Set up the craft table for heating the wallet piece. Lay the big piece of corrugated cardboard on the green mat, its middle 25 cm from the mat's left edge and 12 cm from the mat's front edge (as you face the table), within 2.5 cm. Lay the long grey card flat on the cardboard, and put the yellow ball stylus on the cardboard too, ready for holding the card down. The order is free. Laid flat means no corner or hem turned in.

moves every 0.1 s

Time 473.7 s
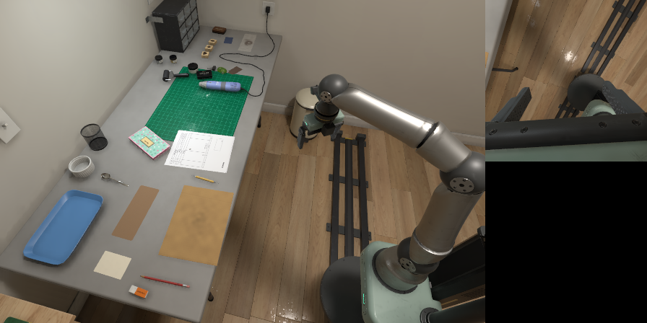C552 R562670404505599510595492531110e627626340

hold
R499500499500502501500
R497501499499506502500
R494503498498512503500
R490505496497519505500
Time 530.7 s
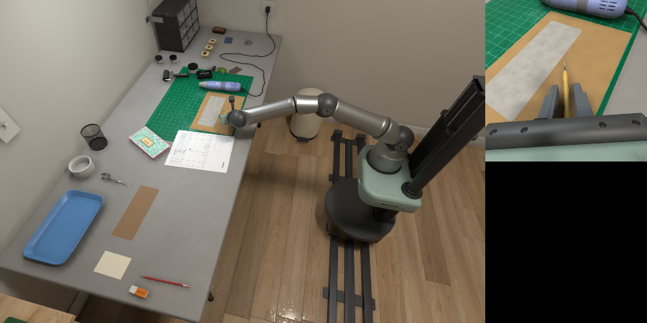C552 R480739509472562574593500535022e584683465

R500496500
R501491500500499500511
R504485499500498500500e507484498
R509478498500496500516e514471499
R516474496499493500500
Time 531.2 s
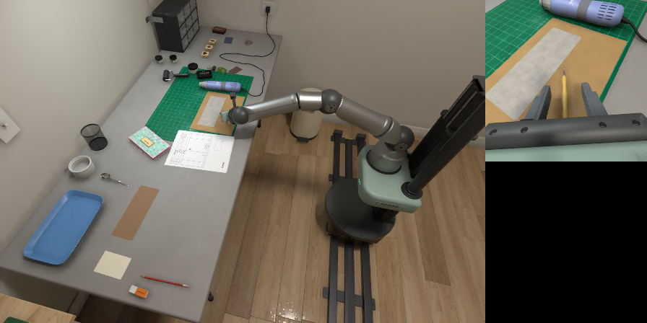C552 R481733509470562573592500539049e587675465

R523471495499491500520
R527469493499489499500
R529469493499487499520
R531470493499487499500
R529472492499488499515
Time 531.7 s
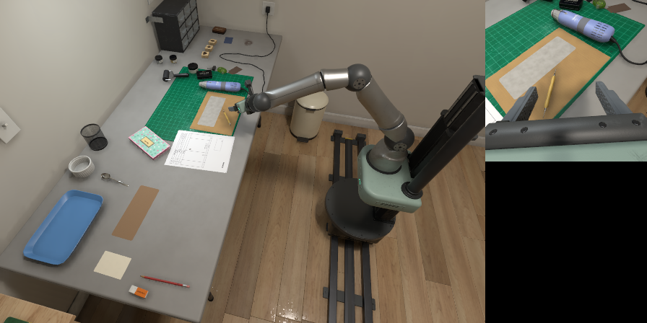C552 R496716505455563564582500558089e608649467

R525475493498489499500
R519481495499492499506
R513487497499495499500
R507493498499497500500
hold
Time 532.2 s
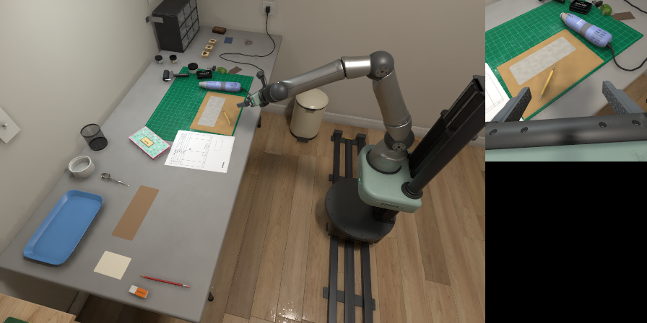C552 R506707503447564556573500569110e622639468

hold
hold
hold
hold
hold
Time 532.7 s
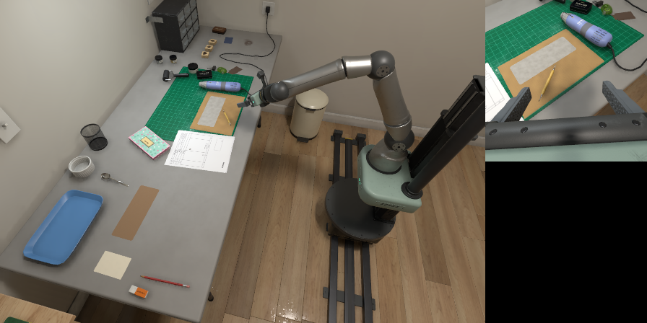C552 R506707503447564556573500569110e622638468

hold
hold
hold
hold
hold
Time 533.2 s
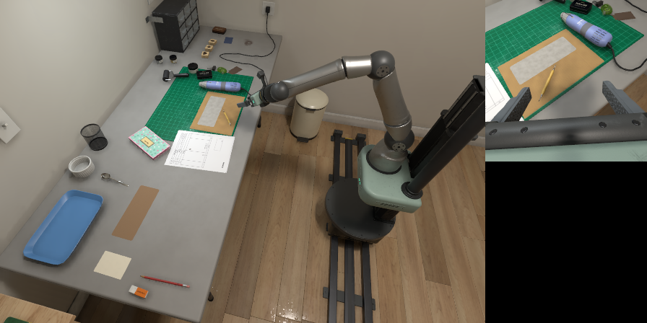C552 R506707503447564556573500569110e622638468

done
